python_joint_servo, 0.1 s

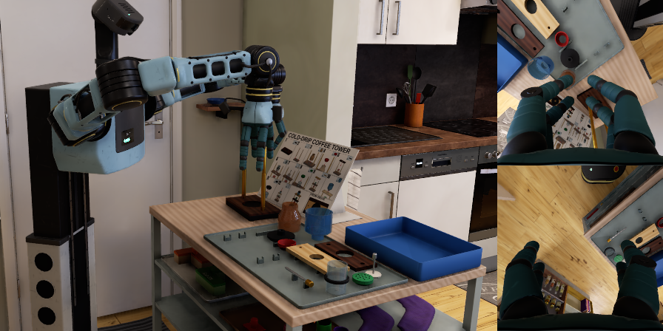R joints 122 40 -108 80 113 -98 -53, 524 -232 1214, 0 0 -100, 0 100 0, 112, tips 19 -66 131, 19 66 131, -19 66 131, -19 -66 131. L joints 115 63 -103 104 -78 96 -138, 460 294 1143, 0 1 -100, -100 -2 0, 19, tips 19 18 131, 19 -18 131, -19 -17 131, -19 17 131. Torso joints 783. Base. Camera 775 -1520 1509, -20 95 -23, 98 21 3
right.servo_j([2.131, 0.703, -1.887, 1.393, 1.972, -1.705, -0.921])
right.gripper.move(0.112)
right.move_thumb(0.019, -0.066, 0.131)
right.move_index(0.019, 0.066, 0.131)
right.move_middle(-0.019, 0.066, 0.131)
right.move_ring(-0.019, -0.066, 0.131)
left.servo_j([1.999, 1.099, -1.800, 1.817, -1.354, 1.676, -2.415])
left.gripper.move(0.019)
left.move_thumb(0.019, 0.018, 0.131)
left.move_index(0.019, -0.018, 0.131)
left.move_middle(-0.019, -0.017, 0.131)
left.move_ring(-0.019, 0.017, 0.131)
torso.move(0.783)
base.move(0.000, 0.000, 0.000)

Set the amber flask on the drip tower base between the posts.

left.servo_j([1.971, 1.112, -1.817, 1.796, -1.381, 1.647, -2.439])
left.gripper.move(0.040)
left.move_thumb(0.019, 0.030, 0.131)
left.move_index(0.019, -0.030, 0.131)
left.move_middle(-0.019, -0.030, 0.131)
left.move_ring(-0.019, 0.030, 0.131)
